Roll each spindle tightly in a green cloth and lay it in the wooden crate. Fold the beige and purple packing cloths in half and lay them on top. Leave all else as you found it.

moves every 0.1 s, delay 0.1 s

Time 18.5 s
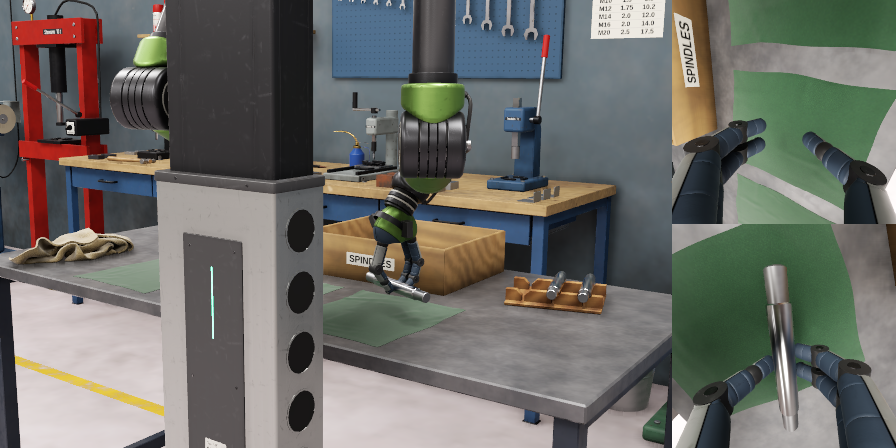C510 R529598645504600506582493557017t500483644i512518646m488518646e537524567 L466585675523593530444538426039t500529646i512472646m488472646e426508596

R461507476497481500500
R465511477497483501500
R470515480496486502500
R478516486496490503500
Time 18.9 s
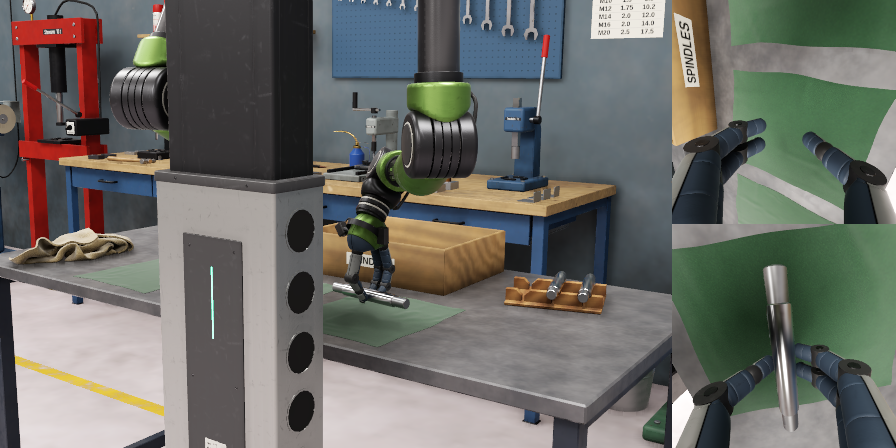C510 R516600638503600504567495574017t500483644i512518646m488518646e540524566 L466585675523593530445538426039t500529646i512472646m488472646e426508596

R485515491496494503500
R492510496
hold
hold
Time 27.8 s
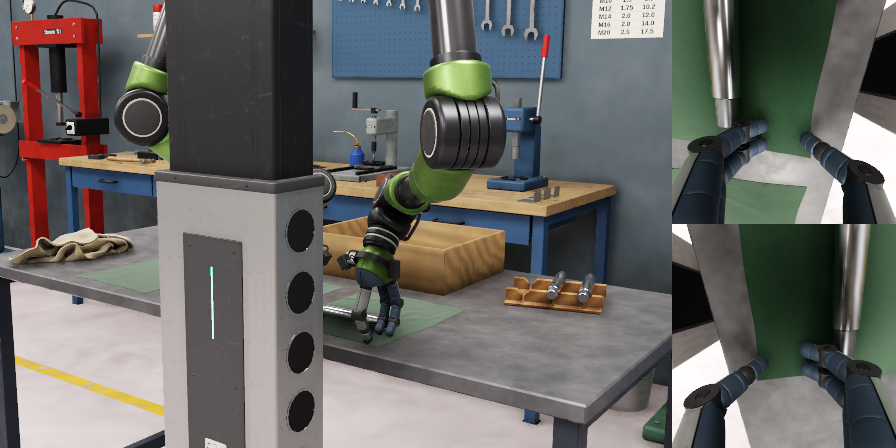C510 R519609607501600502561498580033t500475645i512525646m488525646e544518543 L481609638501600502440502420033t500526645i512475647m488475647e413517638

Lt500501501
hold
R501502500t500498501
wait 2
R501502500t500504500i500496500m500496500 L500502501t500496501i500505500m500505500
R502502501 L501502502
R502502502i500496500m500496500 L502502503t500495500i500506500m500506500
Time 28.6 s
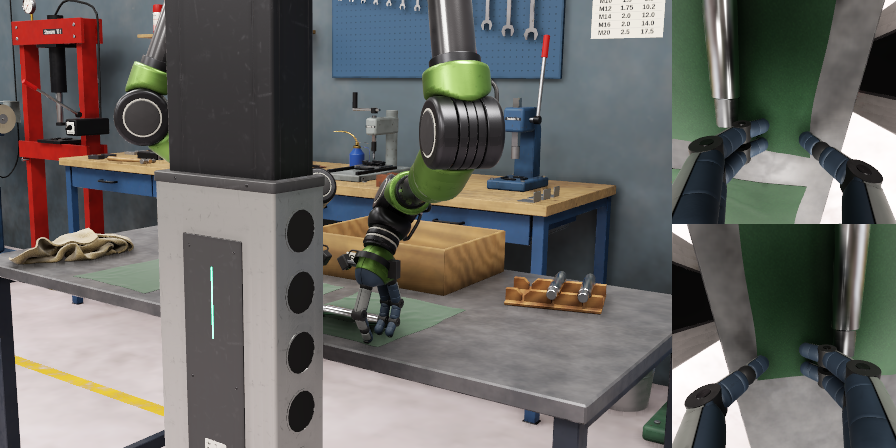C510 R519609608501600502561498580031t500476645i512524646m488524646e544518543 L481609637501600502440502420030t500524646i512477647m488477647e413517638

R503502503t500504500i500496500m500496500 L502502504t500495500i500506500m500506500
R503502503t500504500i500496500m500496500 L502502504t500495500i500506500m500506500
R503502503i500496500m500496500 L502502503t500495500i500506500m500506500
R503501503t500503500i500496500m500496500 L502502503t500496501i500506500m500506500
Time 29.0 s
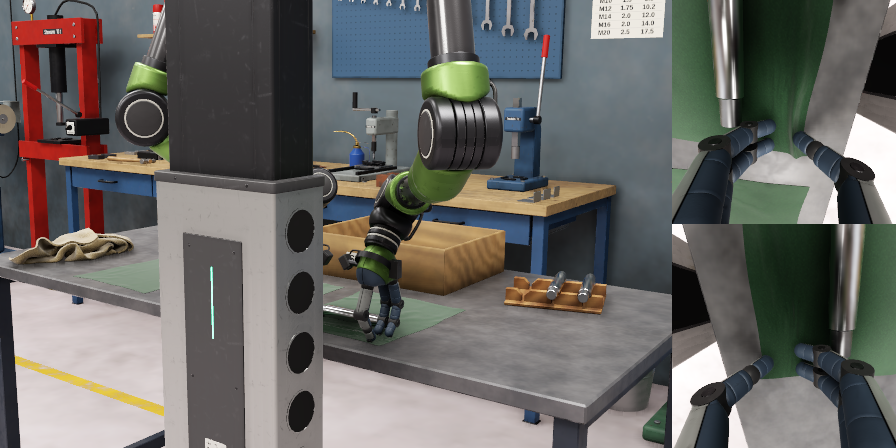C510 R520609608501600502561498580022t500480645i512520646m488520646e544518544 L481609638501600502440502420018t500518645i512483647m488483647e414517638

Rt500503501i500496500m500496500 L502502503t500496501i500506500m500506500
R502501502t500503501i500496500m500496500 L502502503t500496501i500506500m500506500
R502501502t500503501i500496500m500496500 L502502503t500495500i500506500m500506500
R503502503t500504500i500496500m500496500 L502502503t500495500i500506500m500506500
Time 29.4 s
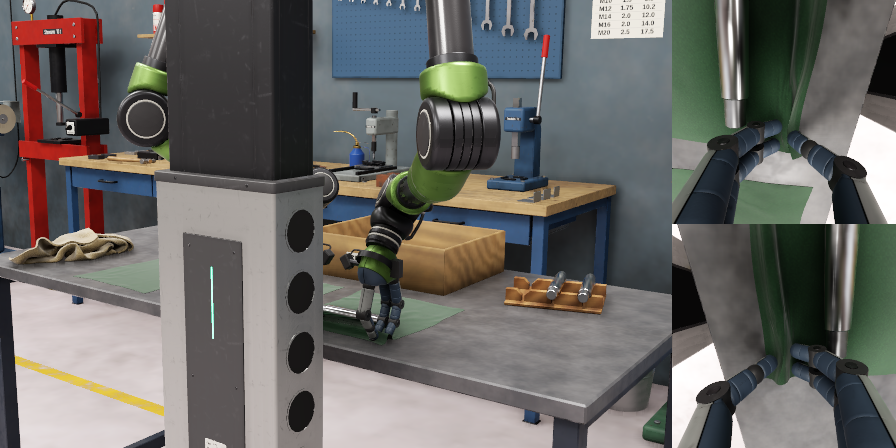C510 R520609609501600502561498580013t500485645i512515646m488515646e543518544 L482609639501600502440502420004t500512645i512490647m488490647e415518637

R503502503t500504500i500496500m500496500 L502502503t500495500i500506500m500506500
R503502503t500504500i500496500m500496500 L502502503i500506500m500506500
R502501502t500503501i500496500m500496500 Lt500495500i500506499m500506499
R502501502t500503501i500496500m500496500 L501502502t500494497i500505497m500505497
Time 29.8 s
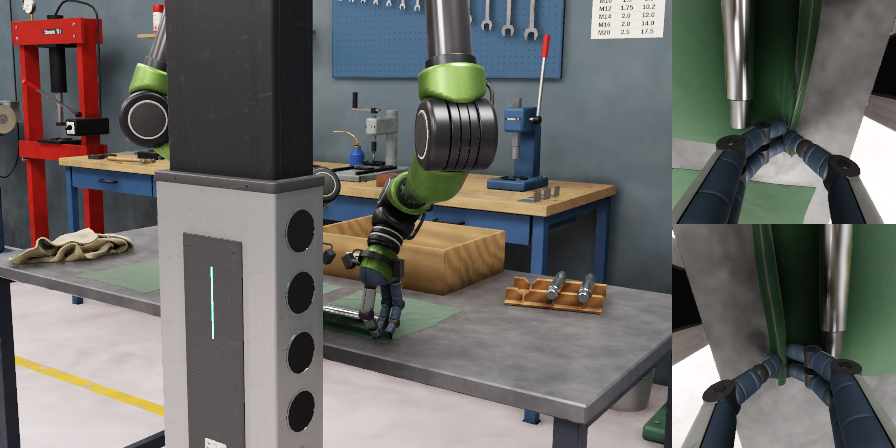C510 R521609610501600502561498580002t500490645i512510646m488510646e542519545 L483609640502600502440503420000t500508646i512495647m488496647e416518637

R501501501t500503501i500496501m500496501 Lt500481490i500515492m500514492
Rt500504500i500496500m500496500 Lt500472482i500523487m500523487
Rt500504500i500495500m500495500 Lt500469480i500525485m500526485
Rt500505500i500494500m500494500 Lt500470480
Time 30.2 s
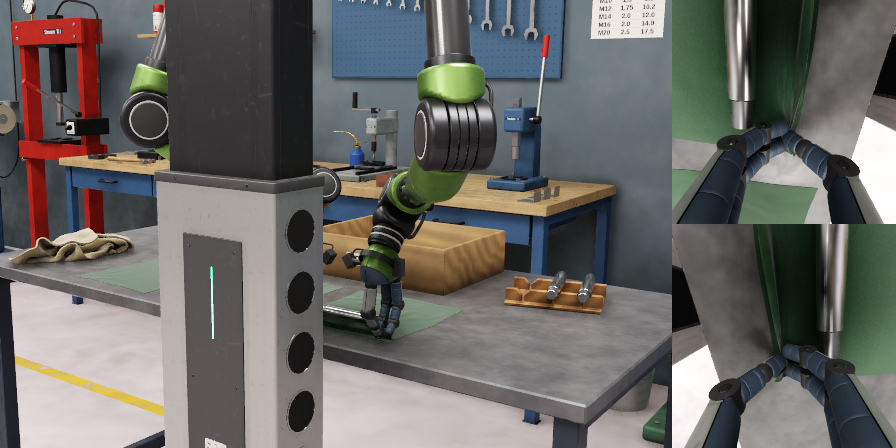C510 R521609611501600502561498580000t500493645i512507647m488507647e542519545 L483609641502600502440503420000t500507645i512496647m488496647e416518637

Rt500500499 Lm500525486
Rt500508497i500493497m500493497 Li500525486
Rt500521489i500484491m500483491
Rt500531481i500477486m500476486
Rt500532479i500474485m500474485
hold
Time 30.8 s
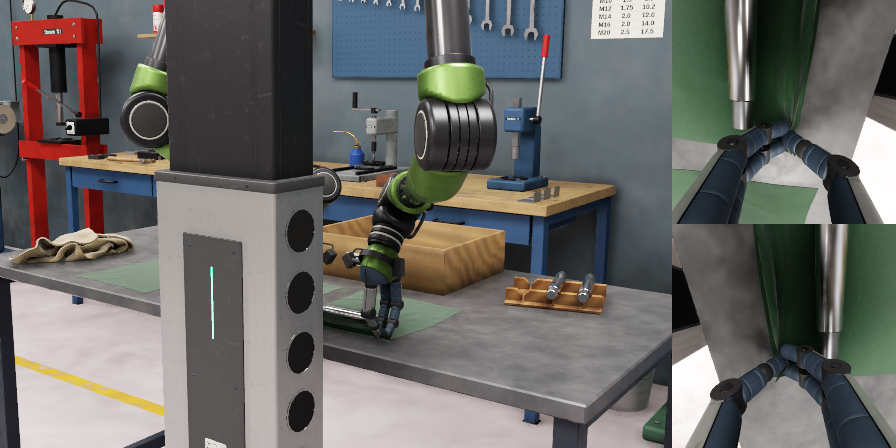C510 R521609611501600502561497580000t500494646i512504647m488505647e542519545 L483609641502600502440503420000t500507645i512497647m488496647e416518637

Ri500475485
R501501500 L499500501
R502499500 L500498501500500501500
R502496501499500500500 L500495502
R503493502498500501500 L501493502499500502500
R503490503 L501491503
R504489504498500501500 L502490504498500502500
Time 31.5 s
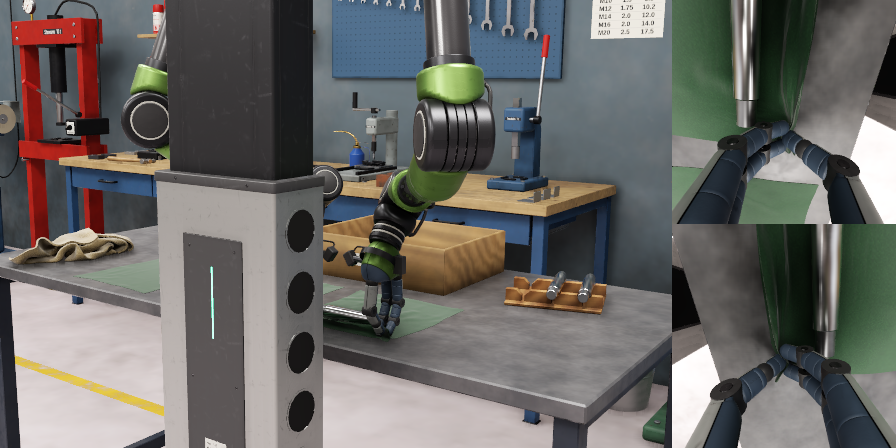C510 R522608611501600501561499580000t500494646i512504647m488505647e542519545 L484607641501600501440501420000t500507645i512497647m488496647e416518636

R504490504 L503490505
R505490505 L504490506
R505491506 L504490506
R506491507 L505491507
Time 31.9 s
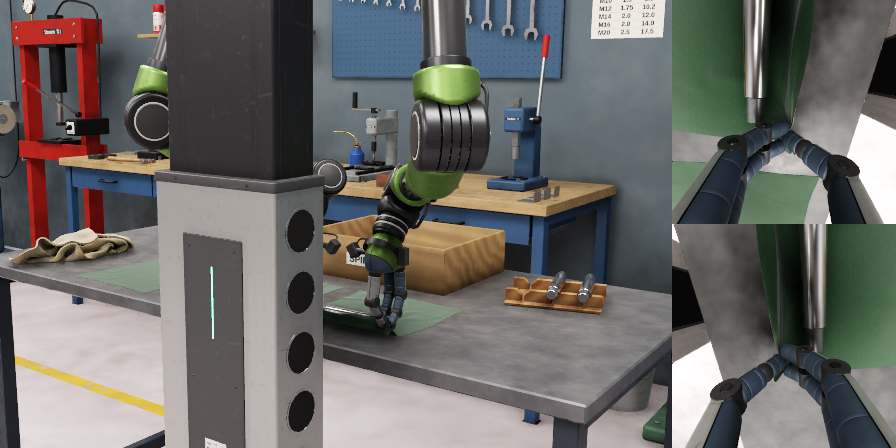C510 R523605613500600500561500580000t500494646i512504647m488505647e540519546 L485605642499600500440499420000t500507645i512497647m488496647e418519635

R506493507 L506493508
R507494508 L507494509
R508496509 L507496510
R508497510 L507497510
